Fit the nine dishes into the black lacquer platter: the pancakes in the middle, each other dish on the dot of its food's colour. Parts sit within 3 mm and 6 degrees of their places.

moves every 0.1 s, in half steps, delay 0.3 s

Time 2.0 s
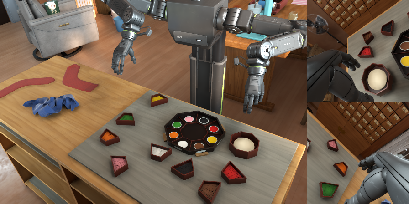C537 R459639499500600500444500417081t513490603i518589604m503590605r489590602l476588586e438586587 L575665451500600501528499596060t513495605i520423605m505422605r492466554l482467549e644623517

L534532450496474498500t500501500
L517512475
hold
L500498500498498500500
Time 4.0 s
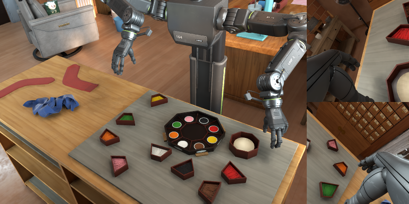C537 R458639499500600500444500417081t513490603i518589604m503590605r489590602l476588586e438586588 L588683428500600500492500600068t513501604i520421605m505421605r492466556l482467550e633613507

B503497448
B503497440
B503496434
B503496428
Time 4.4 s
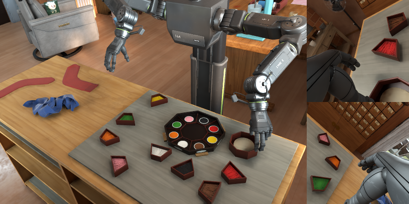C537 R448639508500600500437500422081t513490603i518589604m503590605r489590602l476588586e436586598 L571683425500600500501500600068t513501604i520421605m505421605r492466556l482467550e622613499

B504496424
B504496421
B504495419
B504495419
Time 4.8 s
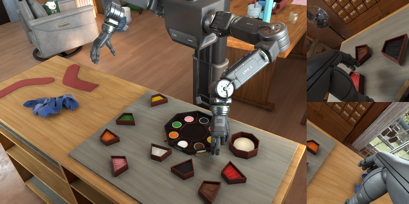C537 R428639529500600500423500436081t513490603i518589604m503590605r489590602l476588586e434586620 L533683424500600500520500598068t513501604i520421605m505421605r492466556l482467550e598613487

B504495421
B504496425
B503496430
B503497435
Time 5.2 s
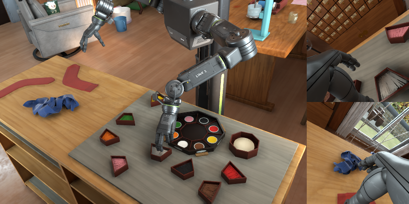C537 R410639560500600500410500456081t513490603i518589604m503590605r489590602l476588586e437586647 L487683433500600500543500591068t513501604i520421605m505421605r492466556l482467550e565613479

B503497442
B503497451
B502497461
B501498470
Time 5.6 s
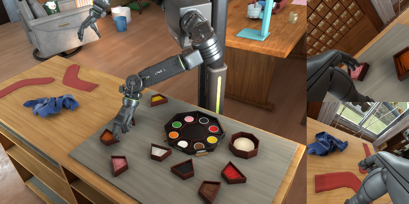C537 R401639590500600500403500476081t513490603i518589604m503590605r489590602l476588586e445586669 L449683450500600500561500579068t513501604i520421605m505421605r492466556l482467550e535613478

B501499481
B500500492
hold
hold
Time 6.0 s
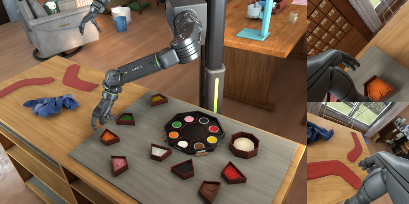C537 R398639609500600500401500488081t513490603i518589604m503590605r489590602l476588586e452586681 L429683464501600500570500571068t513501604i520421605m505421605r492466556l482467550e518613481

hold
hold
L502500502
L506504498
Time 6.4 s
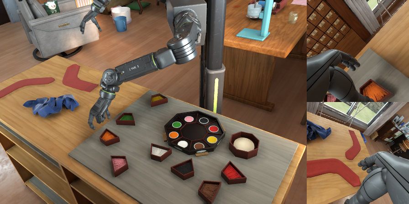C537 R399639610500600500401500489081t513490603i518589604m503590605r489590602l476588586e453586683 L427683465500600500571500570068t513501604i520421605m505421605r492466556l482467550e516613481

L512516491500498500500
L517526487
L521532485500496500500e498502500
L521534485e498502500
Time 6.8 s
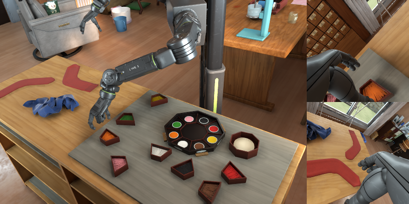C537 R398639611500600500401500489081t513490603i518589604m503590605r489590602l476588586e453586683 L427683465500600500571500570068t513501604i520421605m505421605r492466556l482467550e516613481

L518536489e490496502
L512538493e484500503
L506540500e476496505
L504542502t500496500i500502500m500503500e466494508
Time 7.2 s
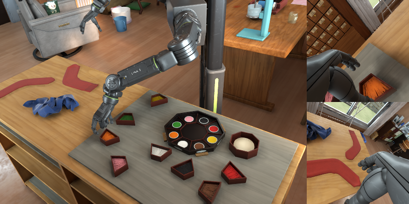C537 R398639610500600500401500489081t513490603i518589604m503590605r489590602l476588586e453586683 L430688462500600500570500572068t513501604i520421605m505421605r492466556l482467550e517614481

L504536502t500494500i500504500m500505500e468494508
L502526502t500494500i500504500m500505500e474494507
L502514502t500494500i500504500m500505500
Lt500494500i500504500m500505500
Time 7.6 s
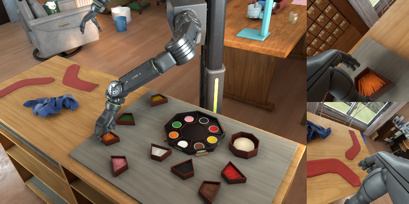C537 R398639611500600500401500489081t513490603i518589604m503590605r489590602l476588586e453586683 L431696461500600500570500572067t513500604i520421605m505421605r492466556l482467550e514614482

Li500504500m500505500
Lt500500501i500505500m500499500
Lt500495500i500501500m500502500
L502496502t500487499i500503500m500505499r500500498l501500498
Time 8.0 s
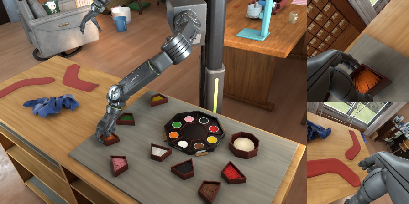C537 R398639611500600500401500489081t513490603i518589604m503590605r489590602l476588586e453586683 L431700461500600500570500572055t513494604i520426605m505427605r492466556l482467550e511614482

L504488500500498502500t501480498i500506500m500509499
L504476500i499508500r500500497
L504458500i499510500m500510499l500500498
L504442502500496500500r500500498
L516436501500486500500r500500498l500500498
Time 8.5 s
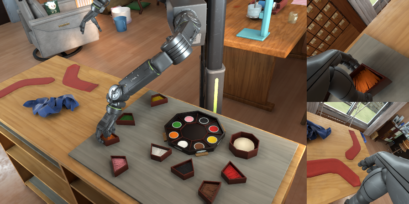C537 R398639611500600500401500489081t513490603i518589604m503590605r489590602l476588586e453586683 L431699461500600500570500572053t513492604i520427605m505427605r492466554l482467549e511614482

L530438503498472500500t501482498i500509500r500500498l501500498
L556452503500448500500
L578466504500426500500r500500498l500499498
L590482504500414500500
